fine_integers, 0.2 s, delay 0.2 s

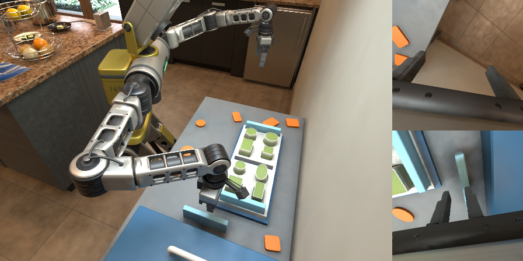R 298 -455 107, 0 0 -100, -34 -94 0, 26. L 534 276 231, 0 0 -100, 0 100 0, 110. Base. Camera 266 -842 767, -3 74 -68, 100 4 0
29792,-45539,10712,30937,-5410,11,2625,53442,27563,23082,28,-31409,8,11000,0,0,0

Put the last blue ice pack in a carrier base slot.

27773,-46422,9312,30963,-5535,-69,3430,53438,27536,23152,19,-31409,6,11000,4,12,0
